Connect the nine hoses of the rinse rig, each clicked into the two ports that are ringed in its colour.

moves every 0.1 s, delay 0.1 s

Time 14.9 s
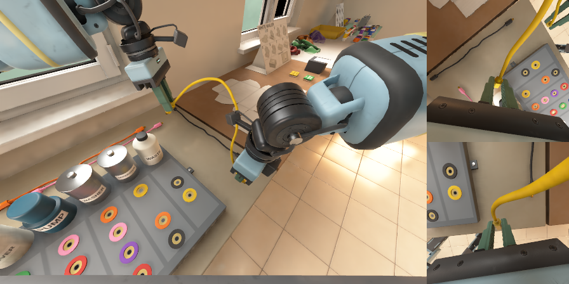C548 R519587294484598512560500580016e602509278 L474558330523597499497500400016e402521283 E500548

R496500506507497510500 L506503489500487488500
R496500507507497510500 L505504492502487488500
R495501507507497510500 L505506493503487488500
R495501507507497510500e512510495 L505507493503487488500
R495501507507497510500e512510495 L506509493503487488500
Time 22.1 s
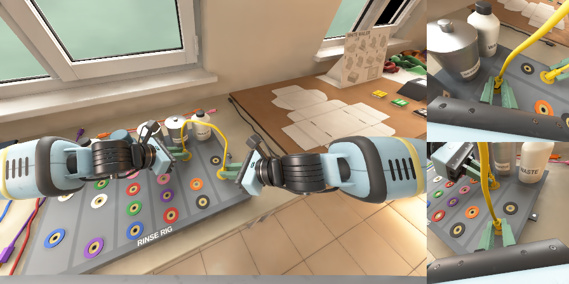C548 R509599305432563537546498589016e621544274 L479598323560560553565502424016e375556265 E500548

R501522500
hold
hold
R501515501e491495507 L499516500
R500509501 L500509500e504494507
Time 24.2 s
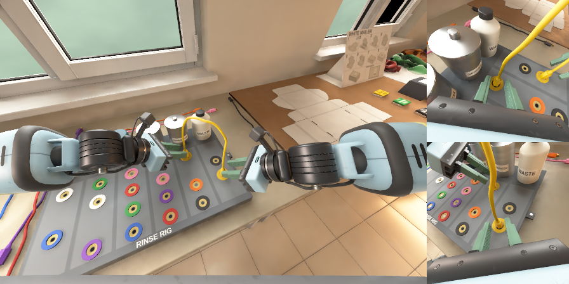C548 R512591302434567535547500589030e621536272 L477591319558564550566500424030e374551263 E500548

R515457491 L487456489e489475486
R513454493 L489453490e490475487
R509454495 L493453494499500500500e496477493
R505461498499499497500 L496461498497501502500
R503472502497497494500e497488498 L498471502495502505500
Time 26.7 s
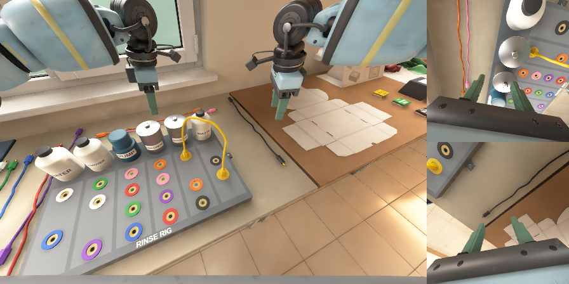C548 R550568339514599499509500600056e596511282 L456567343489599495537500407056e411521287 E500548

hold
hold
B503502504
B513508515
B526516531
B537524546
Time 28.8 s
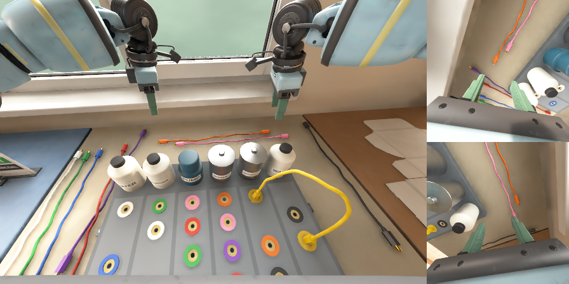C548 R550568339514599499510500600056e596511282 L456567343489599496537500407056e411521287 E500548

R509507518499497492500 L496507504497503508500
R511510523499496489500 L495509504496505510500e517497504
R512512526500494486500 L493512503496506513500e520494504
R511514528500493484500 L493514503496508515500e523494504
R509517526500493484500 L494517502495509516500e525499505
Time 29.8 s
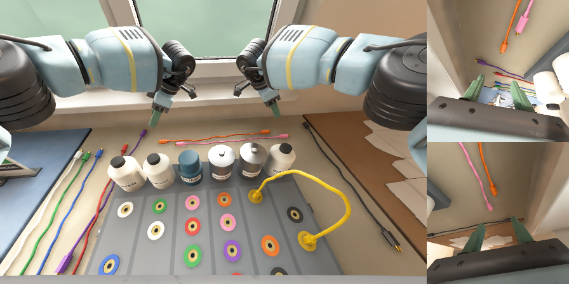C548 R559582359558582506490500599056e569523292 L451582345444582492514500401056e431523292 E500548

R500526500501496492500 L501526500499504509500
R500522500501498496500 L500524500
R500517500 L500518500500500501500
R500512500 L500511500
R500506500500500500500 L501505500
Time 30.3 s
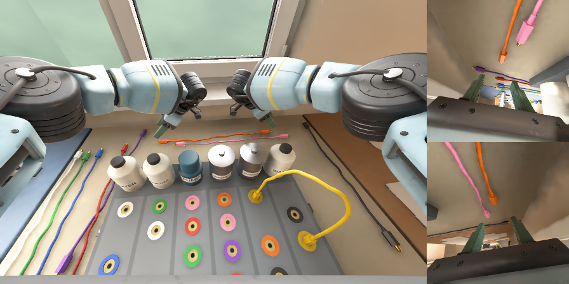C548 R559595359567573511484500599056e566530293 L451595345433574494508500400056e437531294 E500548

L500502500
hold
hold
R498505500500501500477 L502505500500500500477
R497511499500502500500 L504511500500499500500
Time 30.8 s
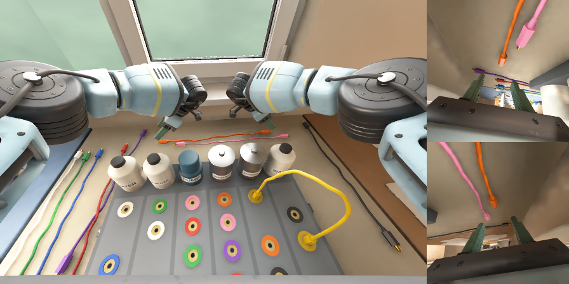C548 R559596359567573511484500599056e565531294 L451596345433574494508500400056e437532294 E500548

R496518499500502500500 L505518501500498500500
R495520500500502500500 L504521501501498500500
R496520500500502500500 L503521500
R498518500 L502518500500499500500
R499514500 L501514500
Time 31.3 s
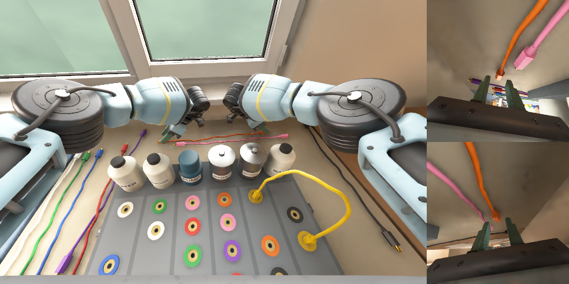C548 R557606359568573508488500599033e561538294 L453606345433574493511500401033e441538295 E500548

R500509501e500512501 L500510500
R500506500 L500506500
R501504500 L500504500
hold
hold
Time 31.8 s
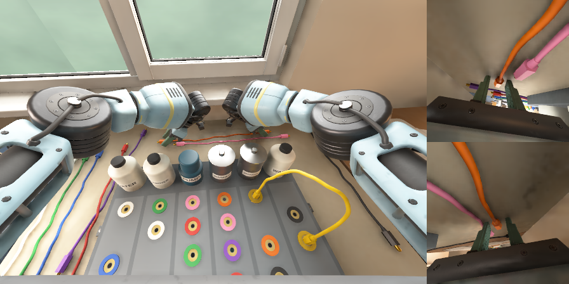C548 R557609359568573508488500599033e560543294 L453610345433574492512500401033e442541295 E500548

R500502500499500500467 L500504500500500500467
hold
R501502501500500500500
hold
hold
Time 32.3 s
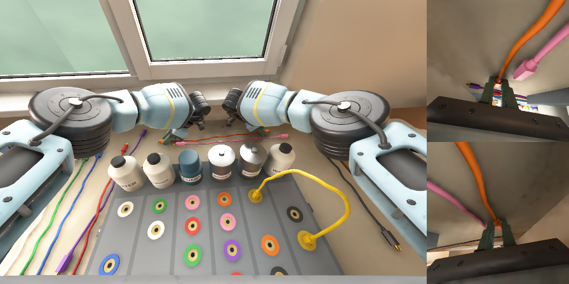C548 R557609359568573508488500599016e560543294 L453610345432573492512500401016e443541295 E500548

hold
R500496501 L500497501
R499488500 L500489500
R496475497500500501500 L503476498500500499500
R491467493500500503500 L506467495500500497500
R486463488499501508500 L508463493501499491500
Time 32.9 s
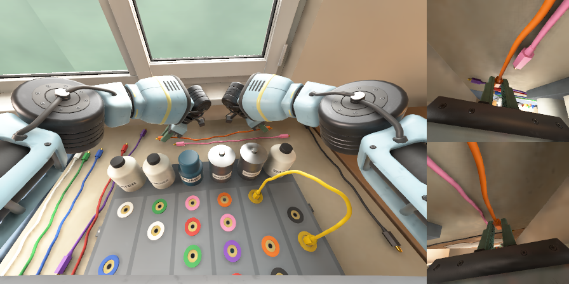C548 R556602358567574508488500599016e562539294 L454603344433574493511500401016e441538294 E500548

R483464484498503514500 L509463493502498486500
R483467480498505517500 L509467494502496483500
R483472477499506518500 L509472494502494482500
R482475474499507518500 L508475494503493483500e475482493
R482477473499508518500 L507477494504493483500
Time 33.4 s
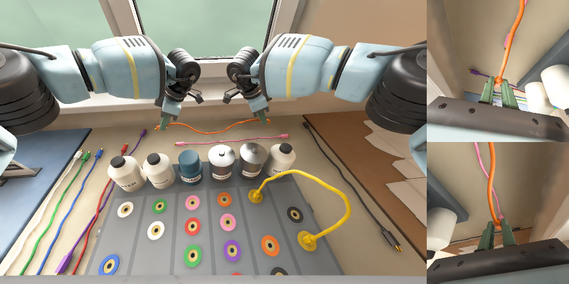C548 R547585348545589503495499600016e574524292 L459585341457590492518500402016e428525292 E500548

R481479472500508517500 L507478493504492483500
R480480472500508517500 L507480492504492483500
R479481472501509517500e525490490 L508481491504493484500
R479482473501509517500e524490489 L508483490505493484500
R479484473502508517500 L508484489506492484500
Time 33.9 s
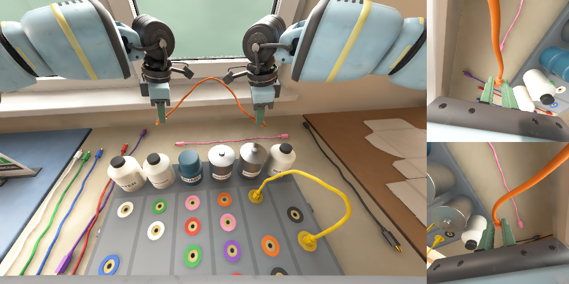C548 R536573333515599499511499599016e589517287 L463573337487599496532500405016e414518287 E500548

R479485474502508517500 L508485489506492484500
R479487475503508517500 L509486489506493485500
R479488476503508517500 L510487489507493485500
R479489478504508517500 L509489490508492485500
R480490480504508516500 L509491490508492485500
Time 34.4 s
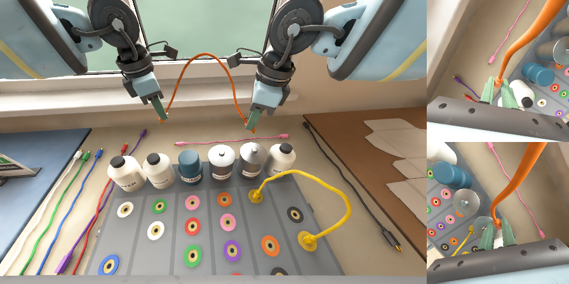C548 R525565319484599505527500596016e601515281 L467565331516598509546501411016e398518280 E500548

R481491482505508516500 L510492491508493485500e477501484
R482493483506508516500 L510493492509493486500e478503484
R483494485506508516500 L510493493509492486500
R483495488506508516500 L510496494510492486500
R484497492507508515500 L511496496510493487500
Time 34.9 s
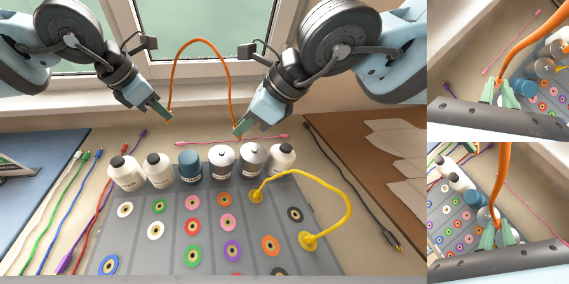C548 R515561310457588520541500591016e611517276 L473560326539588528559500419016e386520272 E500548

R486499494508508515500 L511498497510493487500
R488499497507507513500e509504495 L511499499510493489500
R490499499506506511500e505503497 L510500500509493491500
R491500500506506508500 L509500500507494493500
R492501500504506506500 L508501500505495494500
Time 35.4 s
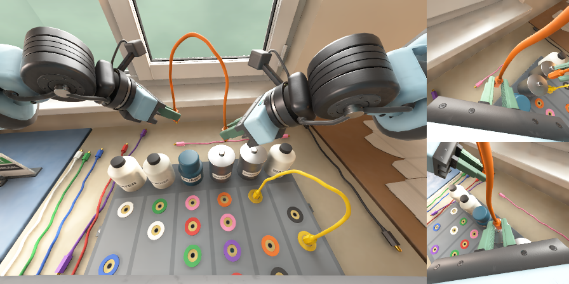C548 R508560308442572537554500584016e616520273 L478560325550572549569501428016e380524268 E500548

R494500500502504504500 L506500500503496497500
R497500500501503502500 L504500500501497499500
R499500500 L502499500
hold
hold
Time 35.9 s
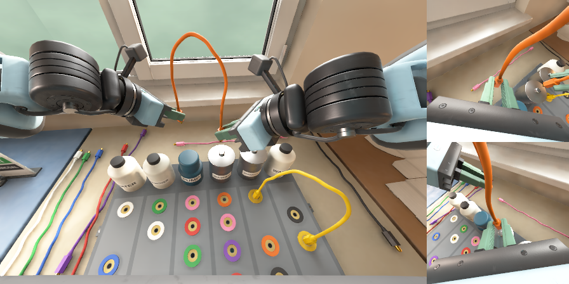C548 R506560308440568543559500581016e615521274 L481560325550568554573500431016e380525268 E500548

hold
B499500499
B492502491
B480506476
B466510460
B454513447
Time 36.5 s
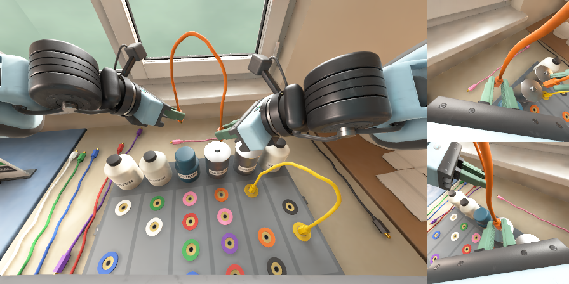C548 R506560308440568542558501581016e615521276 L481560325551568553573500431016e379525267 E500548

B447516438
B444518434
B445518435
B450516442
B459513452
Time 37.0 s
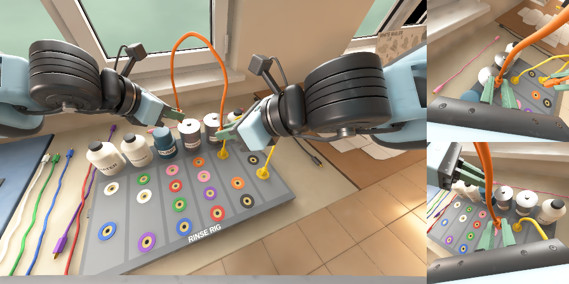C548 R506560308440568543558500581016e614521280 L481560325550568554573500431016e379525269 E500548

B472508466
B486504482
hold
hold
hold
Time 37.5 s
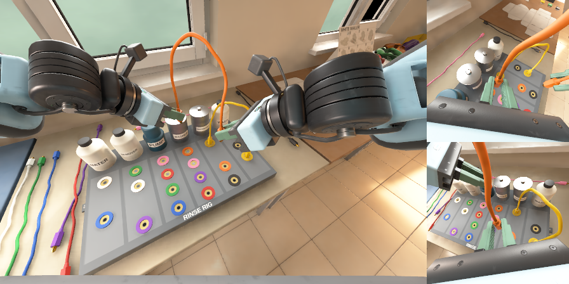C548 R506560308441568543559500581016e616521274 L481560325550568554573500431016e380525268 E500548

hold
hold
hold
hold
R500505500 L500505500
R501511500 L501511500
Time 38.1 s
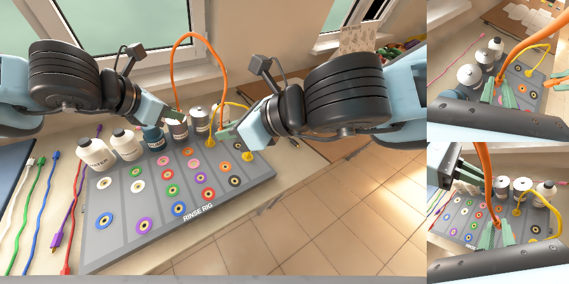C548 R506560308441568543559500581016e616521274 L481560325550568554573500431016e380525268 E500548

R503520502 L501520502
R505527503 L501527502
R507534504e505518500 L500534502
R508537504 L499538503
R509535504 L497536503e499516501
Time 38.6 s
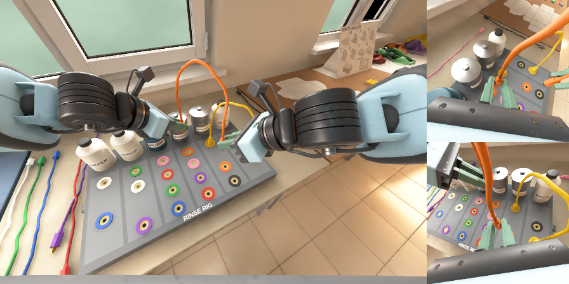C548 R508572309441568543558500581016e617529274 L481572326550568554573500431016e380532270 E500548

R509531504 L497531502
R508525504 L498524501
R506520503 L498520501
R504513502 L498513501
R503508501 L499508501
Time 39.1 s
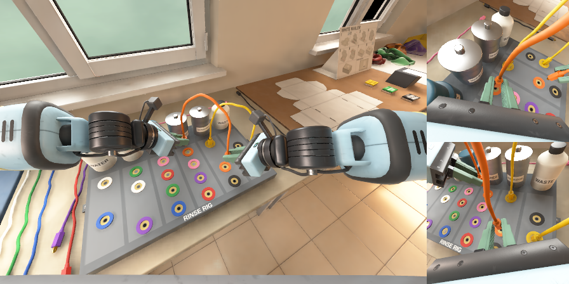C548 R512588311440568543559500581016e620539273 L480588327551568554573500432016e380540270 E500548

hold
L500501500
R500500500
hold
L500501500
R498503500 L501503499
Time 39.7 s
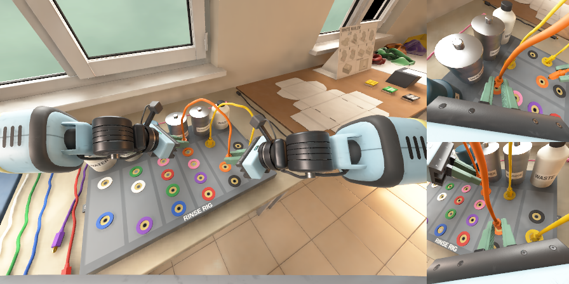C548 R513591311440568543559500581016e621541273 L479590327551568554573500432016e380542270 E500548

R496506500499500500500 L503505499500500501500
R496508501 L503507499
R496509501 L503509499
R497509500e495501504 L502509499
R499508500e498501503 L501507500e502501501
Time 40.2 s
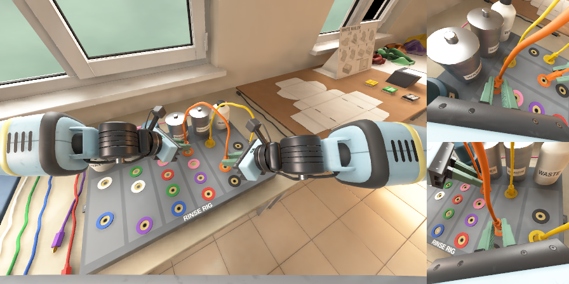C548 R511594311440568542559501581016e619543274 L481594327550568554573501431016e381544271 E500548

R500506500e498503501 L500506500
R501506500e499504500 L500505500500500501500
R500505500e500504500 L500505500
R500505500499500499500 L500503500
hold
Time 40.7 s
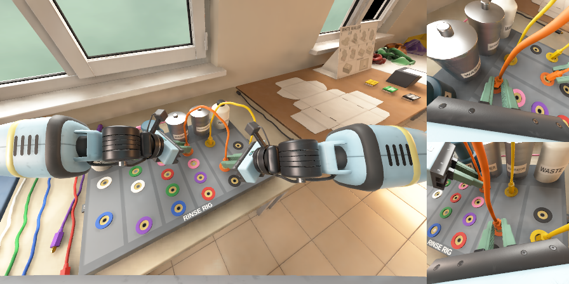C548 R511596312440568543558501581016e619543274 L481596327549568554573501432016e381544272 E500548

hold
R501508500 L499505500
R501511499 L499509500
R501514499 L499512500
R501516500 L500514499
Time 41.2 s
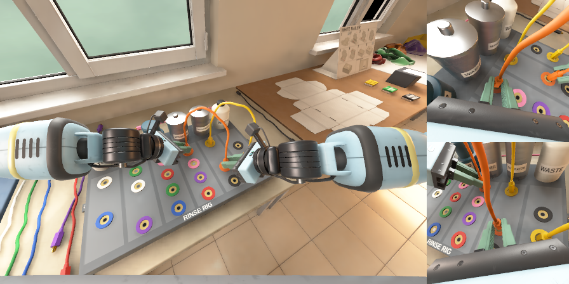C548 R511597312440568543558500581016e619544275 L481597327550567555573502432016e381545272 E500548

R502517500 L500515499
R502520500 L499518499
R502522500 L499520499
R502525500 L499522498
L499521498
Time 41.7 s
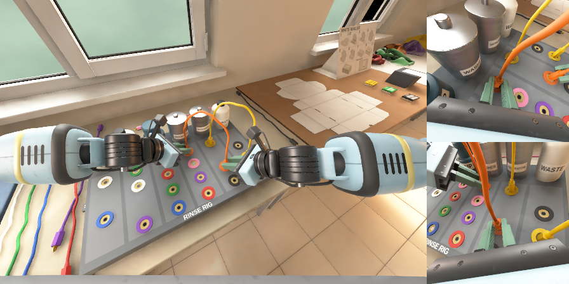C548 R511599312439565544558500581016e620547274 L481598328551565556573502432016e381548272 E500548

hold
hold
R501515500 L500514499
R500509501 L500508500
R500504501 L500504500e504492504
R499500501 L501500501
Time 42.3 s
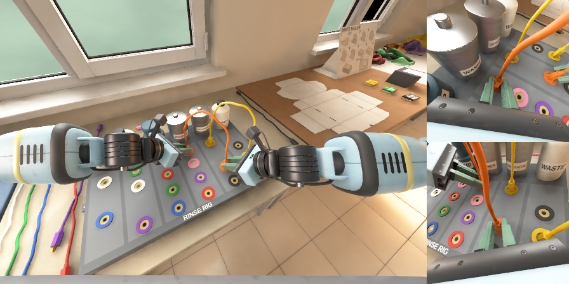C548 R511598311439567543558500581016e619547274 L481598327550566555573502432016e381547271 E500548

R499499501 L501499501498500501500
hold
L500499500
hold
R500499501500500500514 L500499500500500500514
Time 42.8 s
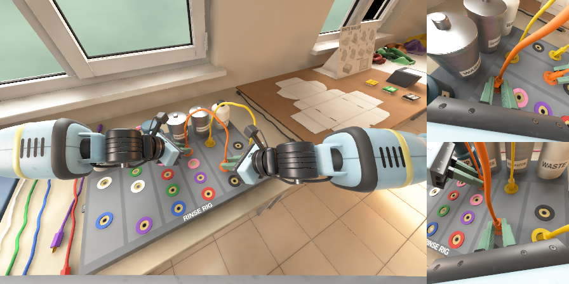C548 R511599311441569542558501581016e618546274 L481598327549569553573501432016e382545272 E500548

hold
R500500500
hold
R500500499 L500499499
R503497498 L498495497
R506494496 L495489495
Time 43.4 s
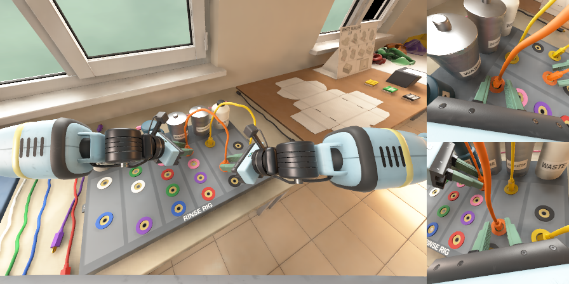C548 R511598311441569542558501581030e618546274 L481598327549569553573501432030e382545272 E500548

R510489492e509490492 L491480491
R514485489e513487488 L488472487
R517480487e518486483 L486463484
R519477487e519485480 L485456483
R516475488e517485481 L487452485500500499500
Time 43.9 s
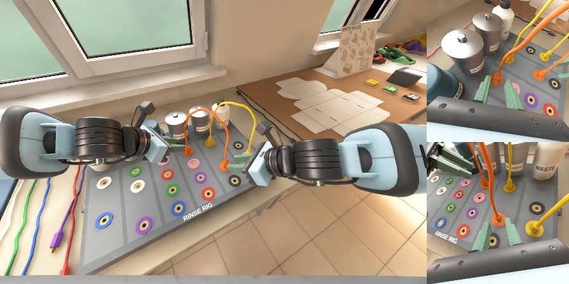C548 R517591307441569542559501581030e625540269 L475585321549569553573501432030e376538266 E500548

R512475490e511484485 L489453489499501500500
R507476495497498496500 L494454495497502503500
R503479499495496492500 L498460498493504506500
R501486501493494489500 L500475501490506509500
R501495502492493487500 L500491502489507511500e515481513
